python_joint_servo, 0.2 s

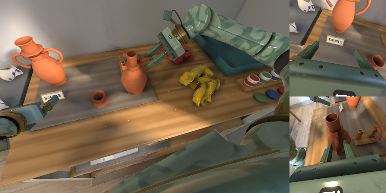R joints 58 67 -47 108 -82 72 -74, 485 -215 170, 14 80 -59, 99 -17 0, 34. L joints 58 60 -68 132 36 -76 -90, 530 211 108, 81 -15 -57, -18 -98 0, 110. Torso joints 268. Base. Camera 158 -32 489, 49 -25 -84, -45 -89 0
right.servo_j([1.004, 1.164, -0.817, 1.890, -1.439, 1.249, -1.298])
right.gripper.move(0.034)
left.servo_j([1.007, 1.042, -1.183, 2.297, 0.622, -1.328, -1.572])
left.gripper.move(0.110)
torso.move(0.268)
base.move(0.000, 0.000, 0.000)

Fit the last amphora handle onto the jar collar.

right.servo_j([1.030, 1.197, -0.797, 1.881, -1.418, 1.301, -1.322])
